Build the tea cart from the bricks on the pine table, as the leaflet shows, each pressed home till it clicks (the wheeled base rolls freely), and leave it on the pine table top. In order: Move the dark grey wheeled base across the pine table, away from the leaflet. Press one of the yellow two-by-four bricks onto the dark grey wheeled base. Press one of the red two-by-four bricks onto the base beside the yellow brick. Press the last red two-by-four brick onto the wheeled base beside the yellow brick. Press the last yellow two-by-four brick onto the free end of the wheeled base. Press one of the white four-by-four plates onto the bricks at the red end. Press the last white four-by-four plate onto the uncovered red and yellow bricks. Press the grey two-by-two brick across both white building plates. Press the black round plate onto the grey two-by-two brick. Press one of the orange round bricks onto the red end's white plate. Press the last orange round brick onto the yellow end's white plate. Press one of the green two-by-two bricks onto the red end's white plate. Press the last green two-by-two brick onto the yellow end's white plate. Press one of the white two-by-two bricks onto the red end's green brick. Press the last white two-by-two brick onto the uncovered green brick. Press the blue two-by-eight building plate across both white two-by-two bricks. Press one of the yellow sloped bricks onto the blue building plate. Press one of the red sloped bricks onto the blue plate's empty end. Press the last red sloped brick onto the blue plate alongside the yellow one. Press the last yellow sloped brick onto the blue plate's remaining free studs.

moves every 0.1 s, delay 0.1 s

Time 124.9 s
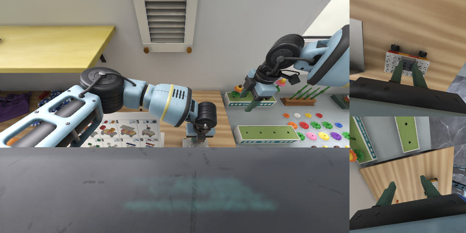C557 R575596331500600500500500400066e629527277 L527635305500600500600500499025e453556309 E500557

R500500500500500500460 L500501500500500500510
R500500500500500500460
R500500500500500500460
R500500500500500500465
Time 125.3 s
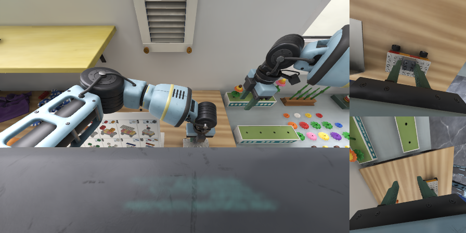C557 R575596331500600500500500400042e629527278 L527635305500600500600500499035e453556309 E500557

hold
hold
L499498500
L499489500
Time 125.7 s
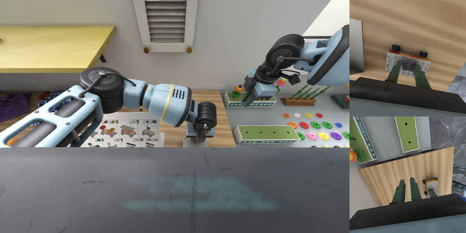C557 R575596331500600500500500400014e629527277 L527635304500600500600500499035e453556309 E500557

L500475500
L501456500
L498441499e493463504
L489436497
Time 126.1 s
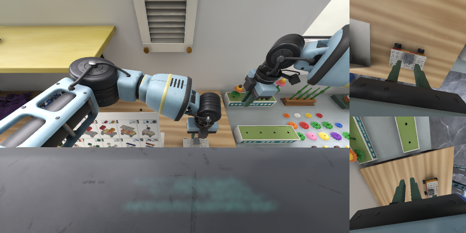C557 R575596331500600500500500400014e629527277 L527621304500600500600500499035e452550310 E500557

R497502500 L477438494
R490507501 L464446490
R478512504500499500500 L454453487
R462521506500498500500 L447458486
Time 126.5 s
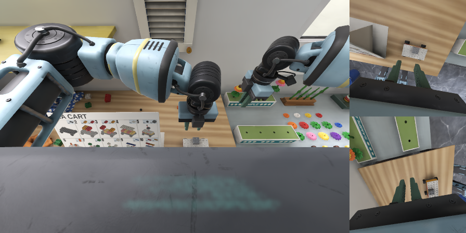C557 R573598332500600500500500400014e628528279 L515596302500600501600500499035e441534312 E500557

R450528508500498499500 L444460485
R444532509500498500500 L443462485
R441533509501497500500e454513537 L443461484
R442534508e451514534 L444462484499500500500
